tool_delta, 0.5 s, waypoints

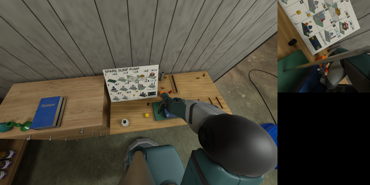R 214 704 300, 27 96 9, -21 -3 98, 3, tips 17 33 107, 19 57 108, 6 44 67. Base. Head 83 62. Camera 1635, 0 88 47, 100 0 0

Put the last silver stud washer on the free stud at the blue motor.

R500500503500500500497t500503498i501496498m500500499 B500500500
